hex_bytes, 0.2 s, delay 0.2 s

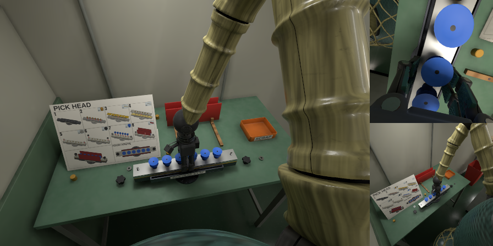R 4 642 433, 0 100 0, -19 0 98, 56. Base. Head -22 44. Camera 1575, 0 70 72, 100 0 0

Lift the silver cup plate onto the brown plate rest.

7FF7F971A80080080096F800800800800800
